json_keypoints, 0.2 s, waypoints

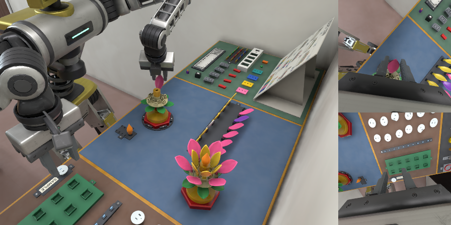R 300 -330 237, 0 0 -100, -21 -98 0, 38. L 291 154 151, -10 40 -91, 96 28 1, 31. Base. Camera 607 -522 633, -28 69 -66, 92 39 1
{"right": {"points": [300.1, -329.9, 356.8, 306.1, -301.2, 236.8, 293.7, -358.3, 236.8]}, "left": {"points": [303.3, 106.1, 260.3, 315.3, 161.1, 151.3, 266.2, 146.8, 150.6]}, "base": [0.0, 0.0, 0.000]}

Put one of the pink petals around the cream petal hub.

{"right": {"points": [300.2, -330.1, 357.0, 306.1, -301.9, 236.9, 293.8, -359.0, 237.1]}, "left": {"points": [304.2, 106.4, 270.3, 318.8, 162.2, 161.1, 262.7, 145.8, 160.8]}}
